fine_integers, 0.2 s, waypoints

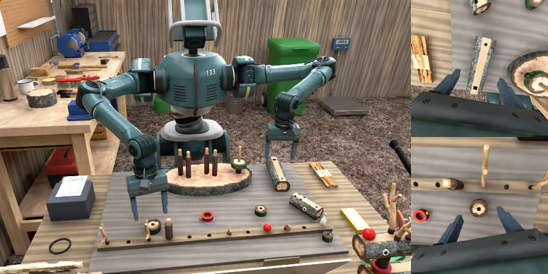R 594 -183 925, 14 4 -99, 25 -97 0, 76. L 383 283 964, 1 0 -100, -12 -99 0, 84. Base. Camera 1350 -120 1556, -88 12 -46, 13 99 1
59447,-18284,92455,-30896,-3902,-2307,7613,38277,28349,96448,31316,-1914,101,8388,0,0,0

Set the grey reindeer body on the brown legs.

59464,-18244,92450,-30901,-3896,-2297,7613,38277,28349,93648,31324,-1777,101,8388,-12,9,0
